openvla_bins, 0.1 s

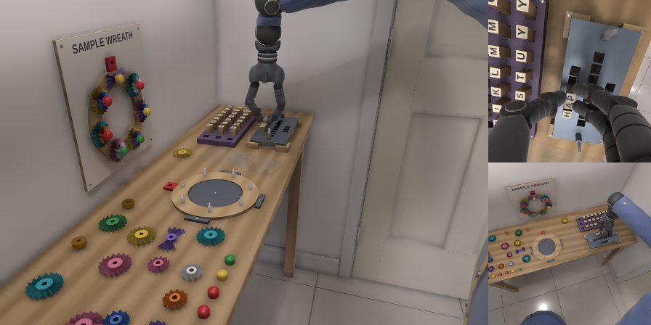R 69 -149 1236, -1 91 43, 98 8 -16, 8, tips 0 -16 176, 15 14 177, -15 15 178. Base. Camera 478, 0 -89 -45

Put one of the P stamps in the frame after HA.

128 128 128 128 128 128 17 128 126 128 128 129 128 128 130 128 128 128 128
